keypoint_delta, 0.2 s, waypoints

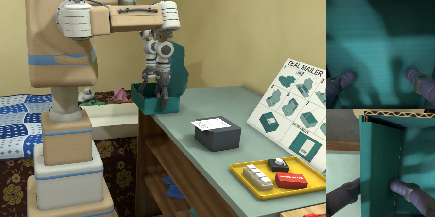R 17 480 1378, 0 100 -1, -34 1 94, 28, tips 0 -25 144, 0 20 144. L -19 497 1480, 6 98 -20, 95 1 33, 65, tips 0 41 146, 0 -41 147. Base. Camera 1336, 2 34 94, 100 -5 0

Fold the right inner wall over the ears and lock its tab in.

R501503499493501517504500485t500510497i500496499 L499506499505500502496501499t500501500i500499501 B500500500
